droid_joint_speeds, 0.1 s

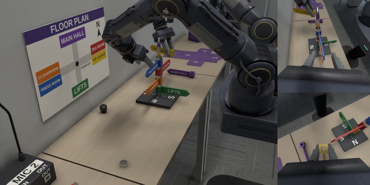R joints 0 49 -10 70 -4 87 20, 484 -235 923, -46 18 -87, 38 93 0, 25. L joints 20 40 27 89 8 65 76, 477 94 984, -19 -68 -71, -96 26 0, 52. Torso joints 516. Base. Camera 17 1063 1381, 41 -80 -44, -90 -44 -4

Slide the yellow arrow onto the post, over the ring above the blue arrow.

[-0.20, -0.46, -0.05, 0.12, 0.49, 0.15, 0.97, 1.00, 0.58, -0.16, -0.06, 0.17, 0.03, 0.03, -0.40, 0.53, -0.008, 0.000, 0.000, 0.00]
